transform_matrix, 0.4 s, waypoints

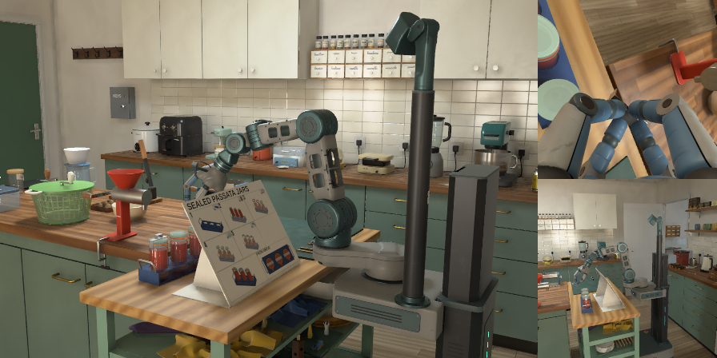R 705 89 183, 58 18 -79, 44 -89 12, 16, tips 0 -16 157, 15 0 157, 0 19 157, -14 0 157. Base. Camera -437 1493 578, 51 -84 -17, -86 -52 1
matrix: 0.686 0.436 0.583 0.705 0.416 -0.892 0.178 0.089 0.597 0.121 -0.793 0.183; gripper: 0.016; thumb: 0.000 -0.016 0.157; index: 0.015 0.000 0.157; middle: 0.000 0.019 0.157; ring: -0.014 0.000 0.157
base: 0.000 0.000 0.000

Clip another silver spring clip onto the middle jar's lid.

matrix: 0.936 0.154 0.318 0.678 0.125 -0.986 0.109 0.165 0.330 -0.062 -0.942 0.192; gripper: 0.001; thumb: 0.000 -0.011 0.154; index: 0.010 0.000 0.155; middle: 0.000 0.010 0.153; ring: -0.009 0.000 0.155
